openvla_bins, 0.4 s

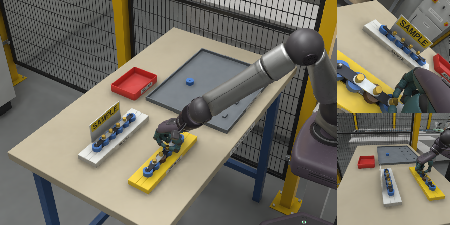R -5 122 1572, 0 77 63, -83 -35 43, 6, tips 17 30 106, 18 58 108, 6 43 74, -10 40 66, -21 39 60. Camera 1125, 0 -78 -63

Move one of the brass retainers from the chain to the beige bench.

125 126 129 114 142 114 0 129 131 128 129 125 128 128 128 124 128 128 124 129 129 124
